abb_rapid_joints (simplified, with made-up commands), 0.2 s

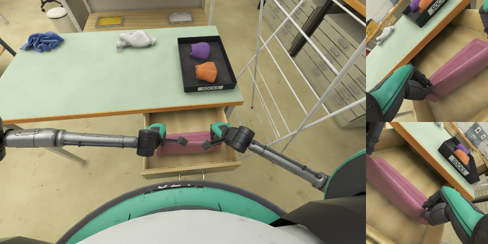R joints -5 46 -38 118 5 -57 48, 335 -172 752, -8 -1 -100, 99 13 -8, 3, tips 17 34 125, 22 51 126, 1 51 126, -13 47 122, -27 49 109. L joints 62 36 -110 113 15 -68 96, 345 52 766, -9 1 -100, -99 11 9, 0, tips 16 -39 125, 22 -51 126, 3 -49 126, -13 -47 121, -27 -49 110. Torso joints 327. Base. Head -6 57. Camera 90 -7 1367, 49 -5 -87, -10 -99 0
T_ROB_R: MoveAbsJ [-5.3,46.1,-37.6,117.9,5.3,-56.6,47.8], v10, fine, tool0;
T_ROB_R: g_MoveTo 2.6;
T_ROB_R: Set_thumb [16.8,33.6,124.8];
T_ROB_R: Set_index [21.8,51.4,126.0];
T_ROB_R: Set_middle [1.2,51.0,126.1];
T_ROB_R: Set_ring [-12.8,46.7,122.0];
T_ROB_R: Set_little [-27.5,49.1,108.7];
T_ROB_L: MoveAbsJ [62.0,36.3,-110.3,112.7,14.8,-67.9,96.5], v10, fine, tool0;
T_ROB_L: g_MoveTo 0.0;
T_ROB_L: Set_thumb [15.5,-39.2,125.1];
T_ROB_L: Set_index [22.2,-51.3,126.0];
T_ROB_L: Set_middle [3.4,-49.1,125.7];
T_ROB_L: Set_ring [-13.0,-47.2,121.2];
T_ROB_L: Set_little [-27.1,-48.7,109.7];
Set_torso [327.4];
Set_base [0.0,0.0,0.0];
Set_head [-5.8,57.4];

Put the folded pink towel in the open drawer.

T_ROB_R: MoveAbsJ [0.3,43.9,-38.6,113.8,11.3,-59.5,43.7], v150, fine, tool0;
T_ROB_R: g_MoveTo 0.0;
T_ROB_R: Set_thumb [21.2,75.4,102.7];
T_ROB_R: Set_index [18.4,25.6,113.0];
T_ROB_R: Set_middle [5.4,37.6,118.5];
T_ROB_R: Set_ring [-12.7,47.5,121.9];
T_ROB_L: MoveAbsJ [63.5,35.0,-109.1,107.9,21.0,-64.3,92.5], v150, fine, tool0;
T_ROB_L: Set_thumb [20.9,-81.1,101.2];
T_ROB_L: Set_index [18.4,-26.1,112.5];
T_ROB_L: Set_middle [5.2,-37.1,118.9];
T_ROB_L: Set_ring [-12.9,-47.1,121.1];
T_ROB_L: Set_little [-27.0,-48.6,109.7];
Set_base [0.0,-0.2,0.0];
